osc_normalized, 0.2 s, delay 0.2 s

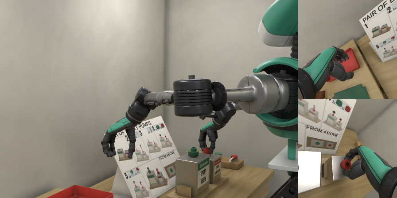R 427 -277 150, 0 0 -100, 83 -56 0, 31, tips 13 23 124, 24 68 125, 6 69 125, -10 43 56, -22 41 51. L 527 246 246, -1 0 -100, -100 -5 1, 48, tips 15 -16 124, 21 -78 125, 4 -79 125, -12 -79 122, -27 -81 109. Base. Camera -282 1525 674, 48 -86 -16, -87 -48 1

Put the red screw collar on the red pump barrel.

[0.001, 0.003, -0.004, -0.006, -0.010, -0.136, 0.29, 0.001, -0.009, 0.001, -0.001, 0.008, 0.007, 0.000, 0.012, 0.002, 0.000, 0.000, 0.000, 0.000, 0.000, 0.000, 0.000, 0.000, 0.000, 0.000, 0.000, 0.000, 0.01, 0.000, 0.000, 0.000, 0.000, 0.000, 0.000, 0.000, 0.000, 0.000, 0.000, 0.000, 0.000, 0.000, 0.000, 0.000, 0.000, 0.000, 0.000]
